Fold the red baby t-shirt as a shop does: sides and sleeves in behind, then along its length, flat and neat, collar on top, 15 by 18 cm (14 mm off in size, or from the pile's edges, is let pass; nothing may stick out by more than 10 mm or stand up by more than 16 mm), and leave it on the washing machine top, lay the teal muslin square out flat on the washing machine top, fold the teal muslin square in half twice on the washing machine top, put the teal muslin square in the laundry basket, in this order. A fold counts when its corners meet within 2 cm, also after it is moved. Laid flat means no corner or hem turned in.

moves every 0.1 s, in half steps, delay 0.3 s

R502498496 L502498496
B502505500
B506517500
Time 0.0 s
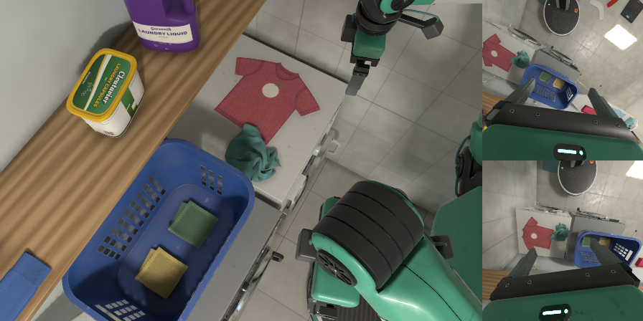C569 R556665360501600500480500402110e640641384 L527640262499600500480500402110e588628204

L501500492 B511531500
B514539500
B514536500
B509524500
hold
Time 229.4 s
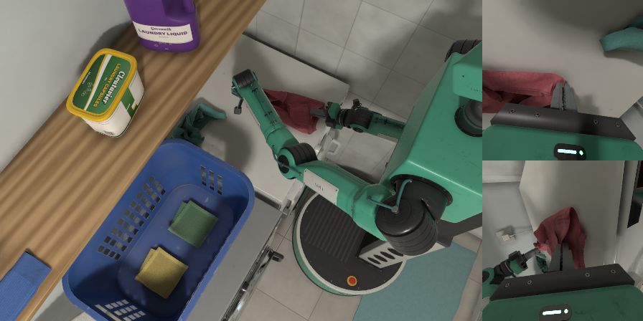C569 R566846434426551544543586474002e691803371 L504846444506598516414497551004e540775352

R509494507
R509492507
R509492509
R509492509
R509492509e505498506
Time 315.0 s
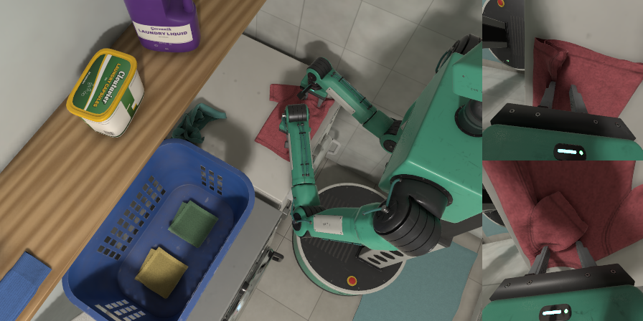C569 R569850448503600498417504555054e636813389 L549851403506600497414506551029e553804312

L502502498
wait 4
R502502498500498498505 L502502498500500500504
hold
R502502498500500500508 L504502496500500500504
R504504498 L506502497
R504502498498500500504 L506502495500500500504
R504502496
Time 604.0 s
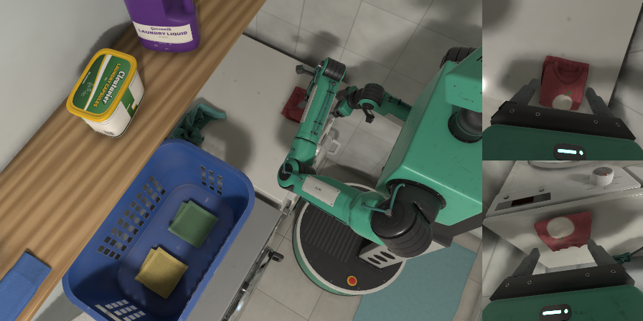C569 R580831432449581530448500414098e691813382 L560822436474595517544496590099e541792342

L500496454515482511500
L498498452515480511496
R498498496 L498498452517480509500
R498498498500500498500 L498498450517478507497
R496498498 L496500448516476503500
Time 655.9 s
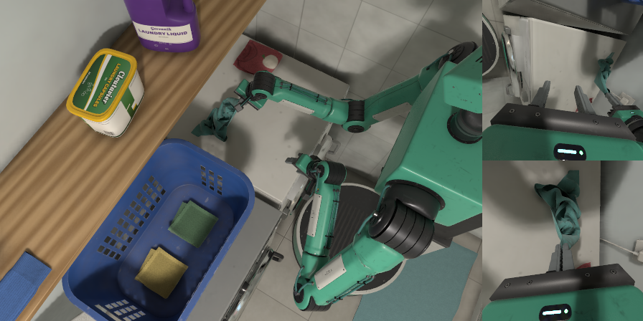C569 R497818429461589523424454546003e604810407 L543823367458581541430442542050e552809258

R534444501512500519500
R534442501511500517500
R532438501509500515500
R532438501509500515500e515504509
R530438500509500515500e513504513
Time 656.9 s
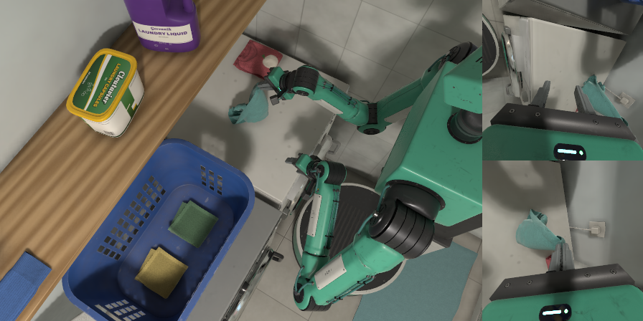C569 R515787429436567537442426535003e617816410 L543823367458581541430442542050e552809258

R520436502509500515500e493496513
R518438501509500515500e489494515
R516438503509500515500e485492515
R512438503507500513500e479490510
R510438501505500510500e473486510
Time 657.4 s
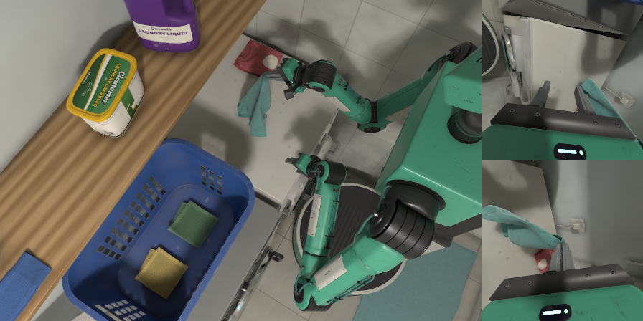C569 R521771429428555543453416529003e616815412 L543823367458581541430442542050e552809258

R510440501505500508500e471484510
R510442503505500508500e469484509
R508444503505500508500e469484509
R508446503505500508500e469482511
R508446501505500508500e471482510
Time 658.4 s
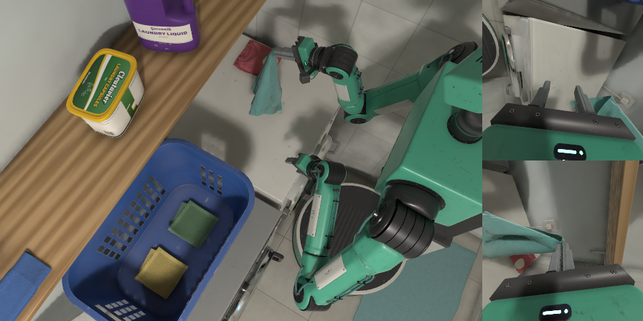C569 R525742430421538547468407520003e601807417 L543823367458581541430442542050e552809258

R504464500503500506500
R504468500503500506500
R504478500
hold
hold
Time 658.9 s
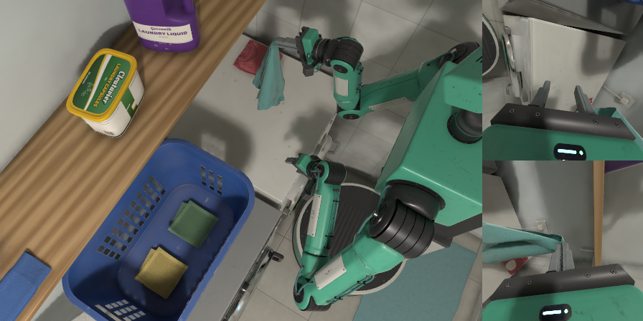C569 R525732431419532548472405517003e594802419 L543823367458581541430442542050e552809258

hold
hold
hold
hold
hold
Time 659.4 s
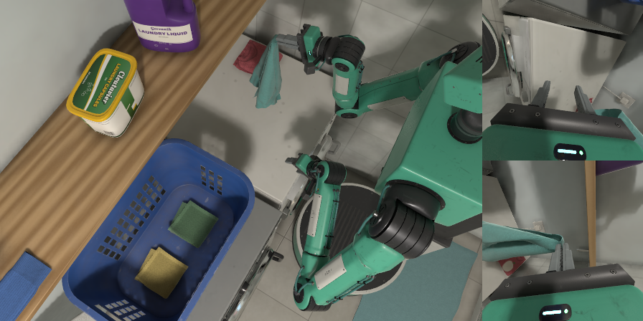C569 R525730431419531549474405517003e594802419 L543823367458581541430442542050e552809258

hold
R502500498
hold
R502498500
hold
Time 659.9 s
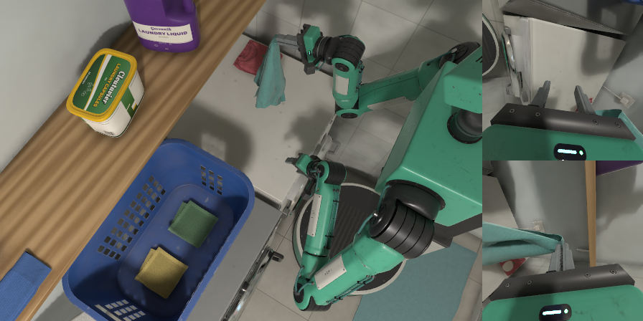C569 R525730431419531549474405517003e594802419 L543823367458581541430442542050e552809258

hold
hold
hold
hold
hold
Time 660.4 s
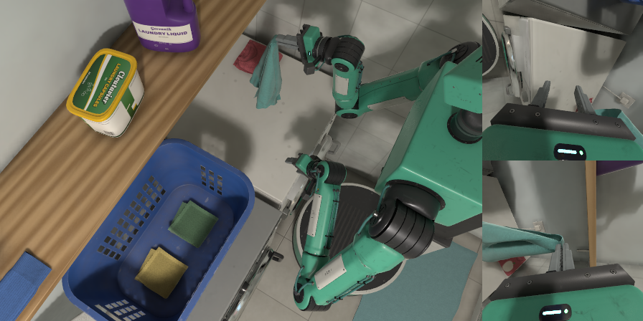C569 R525730431419531549474405517003e594802419 L543823367458581541430442542050e552809258

hold
hold
hold
hold
hold
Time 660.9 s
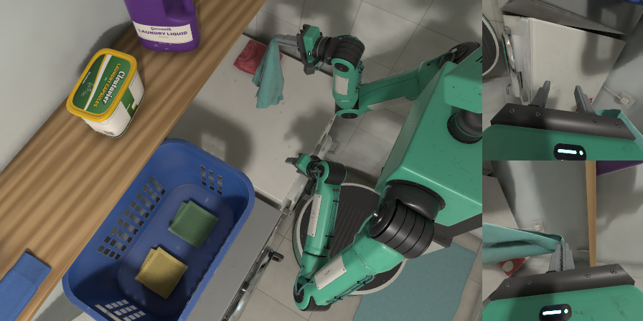C569 R525730431419531549474405517003e594802419 L543823367458581541430442542050e552809258

hold
hold
hold
hold
hold
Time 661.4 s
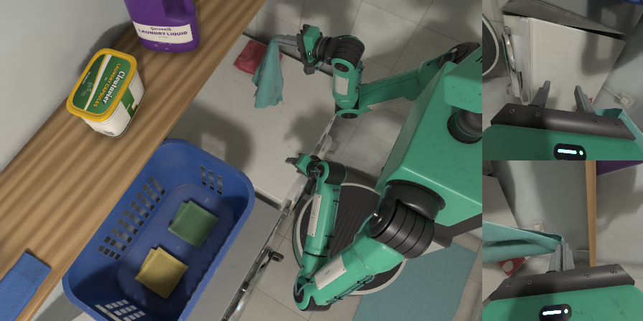C569 R525730431419531549474405517003e594802419 L543823367458581541430442542050e552809258

hold
hold
hold
hold
hold
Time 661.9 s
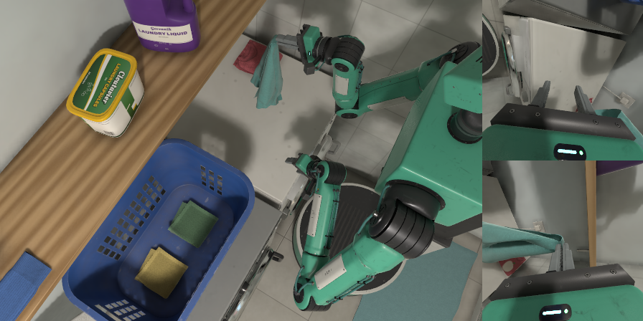C569 R525730431419531549474405517003e594802419 L543823367458581541430442542050e552809258

hold
R502496498
R500492494502498498500e493492509
R497486486504494496500e485484517
R496478478508490495500e476476522
R493470469511488493500e470468528
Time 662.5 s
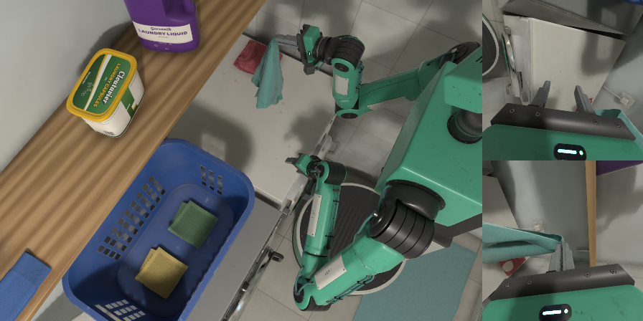C569 R525730431419531549473405517003e593801419 L543823367458581541430442542050e552809258

R491464459515484491500e465456537
R490462449521480488500e462446545
R489462441527474484500e461438557
R489466437536470483500e466428569
R491476437548468480500e477418588
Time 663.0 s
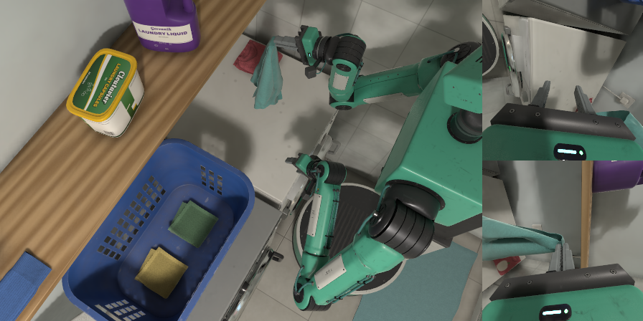C569 R522723421415532542464407500002e585791427 L543823367458581541430442542050e552809258

R493492443560466479500e493408608
R493506459566468479500e512404617
R496520482566474483500e530402619
R498528502563480485500e541400614
R500532520561484487500e551402607
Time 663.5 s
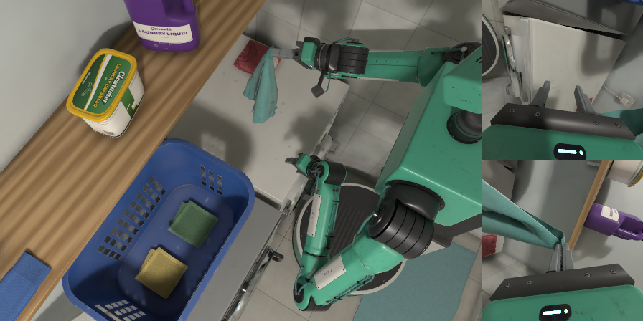C569 R519719406411530534456426449002e580769451 L543823367458581541430442542050e552809258

R503532536557490491500e558406593
R506532549551496492500e560410577
R509530557545502492500e559418567
R504500500500500500500
hold
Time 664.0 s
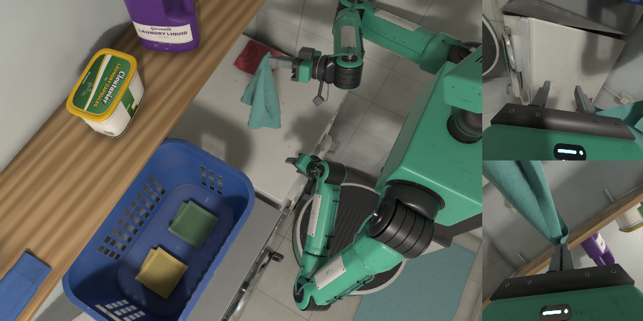C569 R518727410409521536459465416002e591746475 L543823367458581541430442542050e552809257

R502502498
hold
hold
hold
hold
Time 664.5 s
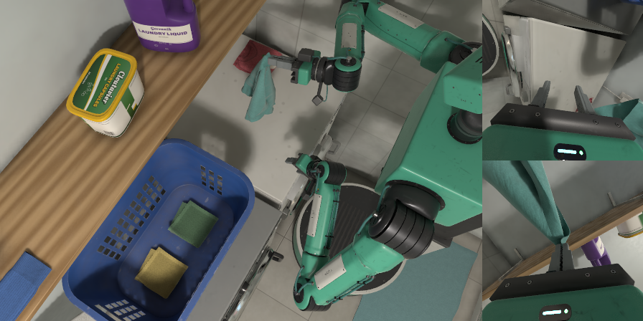C569 R518727409409520536459465416002e591746475 L543823367458581541430442542050e552809258

hold
hold
hold
hold
hold
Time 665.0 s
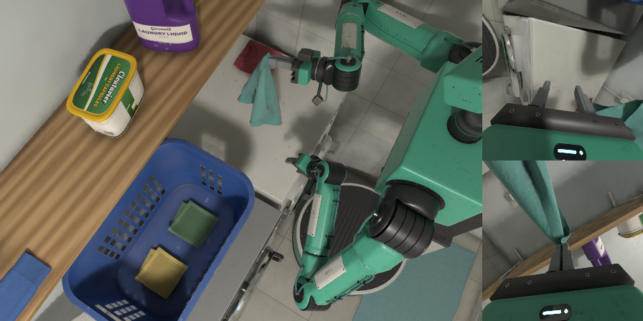C569 R518727409409520536459465416002e591746475 L543823367458581541430442542050e552809258

hold
hold
hold
hold
hold
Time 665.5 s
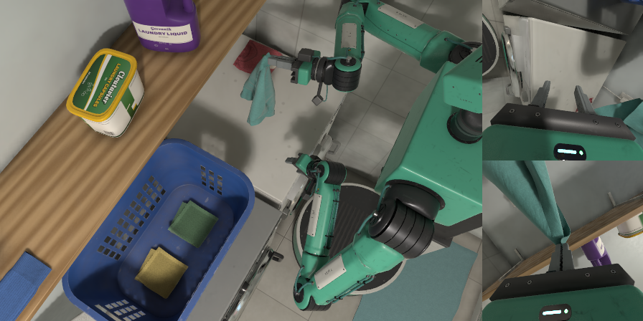C569 R518727409409520536459465416002e591746475 L543823367458581541430442542050e552809258

hold
hold
hold
hold
hold
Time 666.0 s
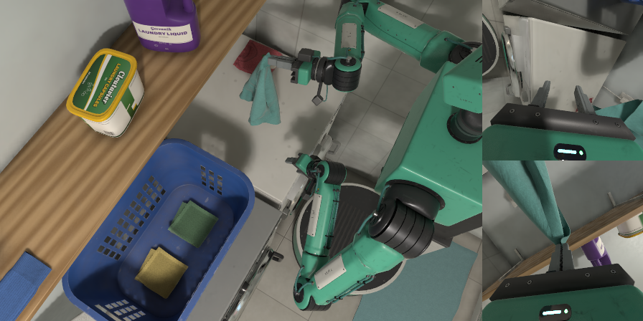C569 R518727409409520536459465416002e591746475 L543823367458581541430442542050e552809258

hold
hold
hold
hold
hold
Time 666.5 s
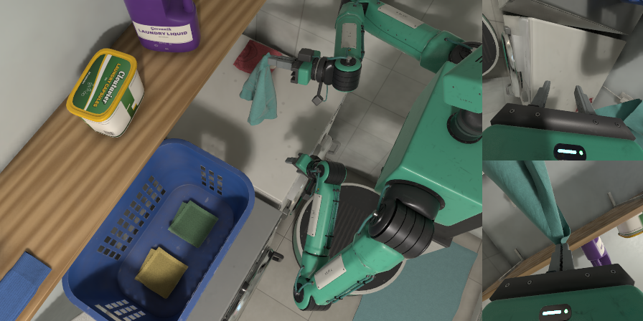C569 R518727409409520536459465416002e591746475 L543823367458581541430442542050e552809258

hold
hold
hold
hold
hold
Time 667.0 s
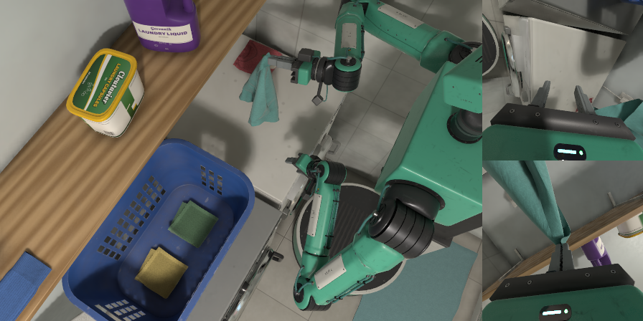C569 R518727409409520536459465416002e591746475 L543823367458581541430442542050e552809258

hold
hold
hold
hold
hold
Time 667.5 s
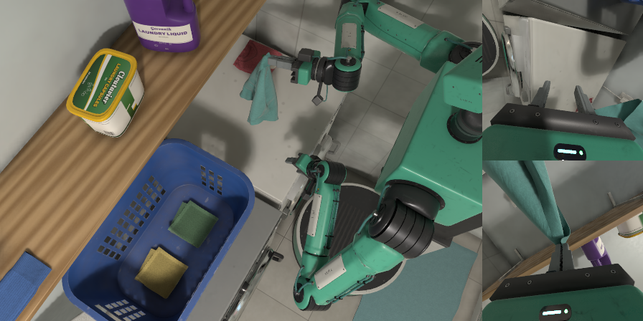C569 R518727409409520536459465416002e591746475 L543823367458581541430442542050e552809258

hold
hold
hold
hold
hold
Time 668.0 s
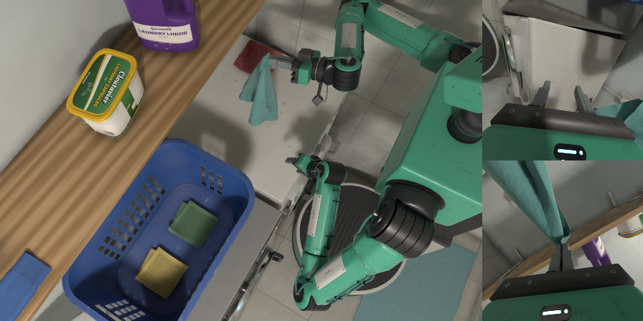C569 R518727409409520536459465416002e591746475 L543823367458581541430442542050e552809258

hold
Re502510500
Re499550484
Re499584466
R502500498e498594454
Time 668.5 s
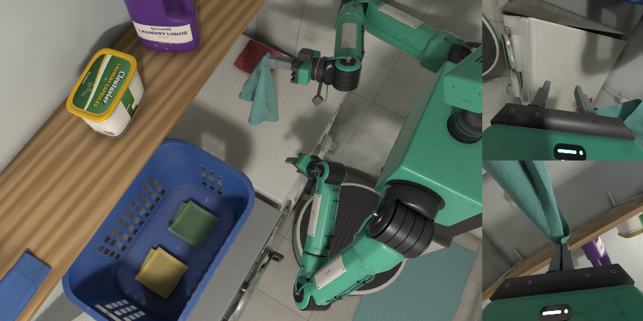C569 R518727410409520536459465416002e591747474 L543823367458581541430442542050e552809258

Re500592448
R504500496502500500500e501592442
Re501588436
R502500498e502586428
R502500498500500500500e502582422
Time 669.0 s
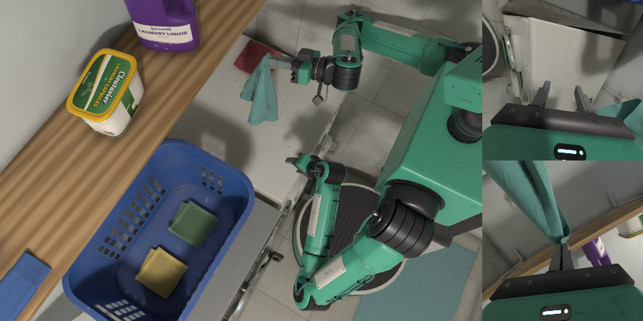C569 R518727409409521536459465416002e590770462 L543823367458581541430442542050e552809258

R502500498e505576416
Re505570410
Re506554422
hold
hold
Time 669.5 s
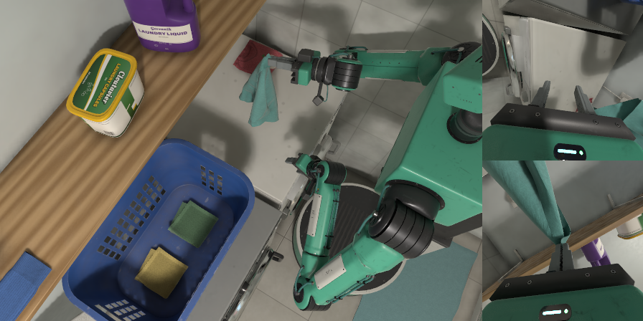C569 R518727409409521536459465416002e591790440 L543823367458581541430442542050e552809258

hold
hold
hold
R504500500 L502496502504498500500
R504502502502504502500 L503496506508494499500
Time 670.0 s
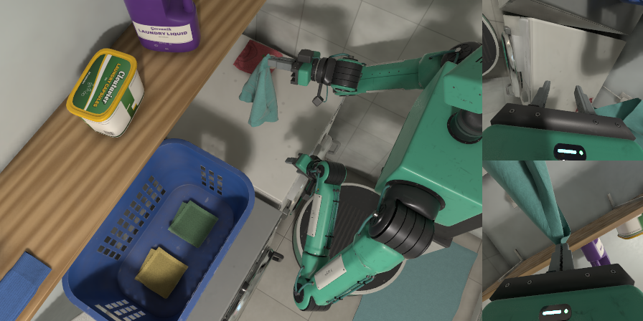C569 R518727410409521536459465416002e591793435 L543823367458581541430442542050e552809258

R502502504502506502500 L503496508510492499500
R501502506502506502500 L503494508510492499497
R501502506502506502500 L503494508510492497497
R501502506502506504500 L501494508512492497500
R503502506500506504500 L501494508512490499500
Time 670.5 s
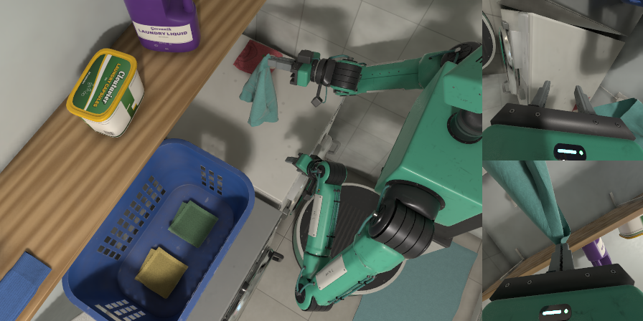C569 R518728410410520539457465417002e592794436 L543823368457579544428441536050e554810257

R503502506500508502500 L503492510514490499500
R501502508502508502500 L505492512514490497500
R501504508502508504500 L503492512514490497500
R501504508502508504500 L501494512514488497500
R501504508502508504500 L503492514516488497497
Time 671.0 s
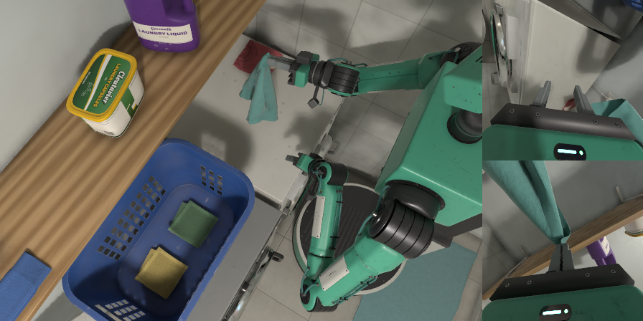C569 R518729412412517544452464420002e593795435 L544821371455575549424439523047e558812257

R501504508502510504500 L503492514518488498500
R501504508502510504500 L503492514518488498500
R501504508502510502500 L503492514516486497500
R501504510502510502500 L503492516516486495500
R501504510502510504500 L503492516518488496500
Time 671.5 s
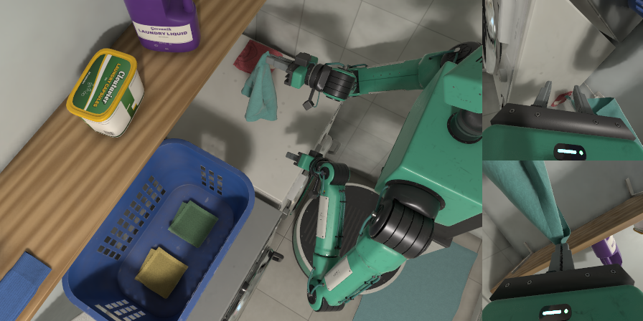C569 R517730414416513552447463424002e594796435 L544820375451568555420440503044e565814257

R501504510502510504500 L501492516518486498497
R501504510502510504500 L501492516518486498500
R503504510502510504500 L502490518518486498500
R501504510502510504500 L502492518520486498500
R501506510502512504500 L502492518520486496500
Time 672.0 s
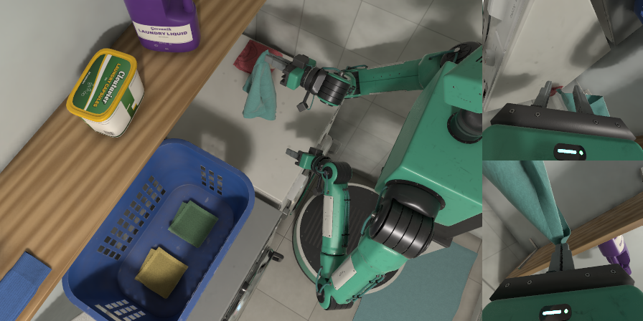C569 R517732417420511559442462428002e595797435 L543818379446561558419443485041e573816260

R501506510502512504500 L500492518518486496500
R501504510502510504500 L500492518518486498497
R501504510502510504500 L500492520520486498500
R501506510500512504500 L502492520520486496500e528510520
R501506508500512504500 L502492518518486496500e526508522
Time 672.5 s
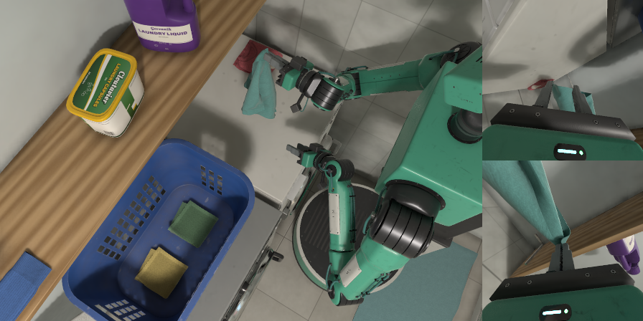C569 R516734420426507567436461433002e596797434 L543816384441553561420450466041e582819263

R501504508502510504500 L500492518518486498500
R501504508502510504500 L500492520518486498500
R501504510502510504500 L500492520518486498497
R501504510502510504500 L500492520518486496500
R501504508502510504500e503508488 L500494520518486496500
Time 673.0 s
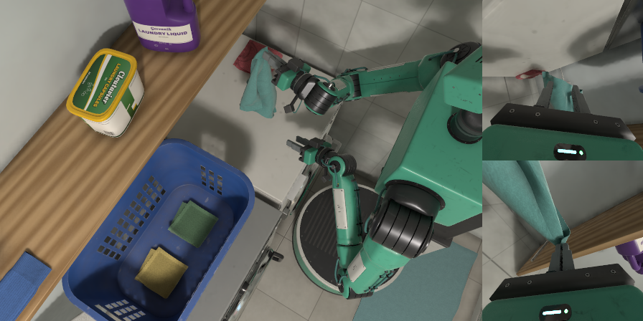C569 R516735422433504574432459440002e596798433 L543814389434544561425460447038e591821269

R501504508502510504500e501508484 L500494520518488498500
R501504508502510504500 L499492518516488497500
R499504508502510504500 L499494518516488497500
R501504508500508504500 L500494518516488497497
R501502508500508502500e501504490 L500494518516488497500
